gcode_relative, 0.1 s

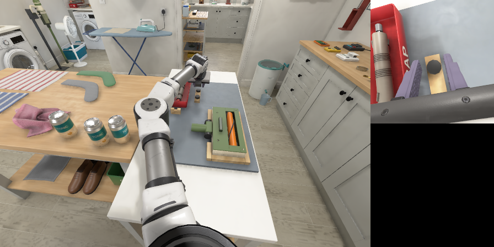R 1052 25 73, 62 -2 -79, -2 -100 1, 36. Base. Camera 252 10 514, 73 9 -68, 12 -99 0

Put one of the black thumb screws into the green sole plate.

G91 G1 X-0.1 Y0.5 Z-2.9
